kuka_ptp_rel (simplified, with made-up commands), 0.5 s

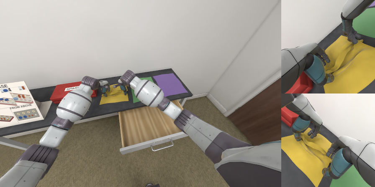R joints 54 18 -42 93 19 -77 31, 778 -18 864, 0 0 -100, 98 19 0, 48, tips 21 24 153, 30 92 155, 6 92 154. L joints 54 25 -37 85 30 -66 17, 824 138 834, 1 0 -100, -97 26 -1, 46, tips 21 -24 153, 30 -92 154, 6 -90 154. Torso joints 516. Base. Head -14 48. Camera 166 -19 1487, 65 -16 -74, -24 -97 0

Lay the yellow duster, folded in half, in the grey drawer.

R: PTP_REL {A1 -0.33, A2 0.16, A3 0.01, A4 0.51, A5 -0.13, A6 -0.13, A7 0.15}
R: GRIP(48.1)
L: PTP_REL {A1 0.31, A2 0.13, A3 0.16, A4 0.63, A5 0.19, A6 -0.83, A7 0.13}
L: GRIP(49.0)
L: SET_index({index_x 0.1, index_y 1.1, index_z 0.2})
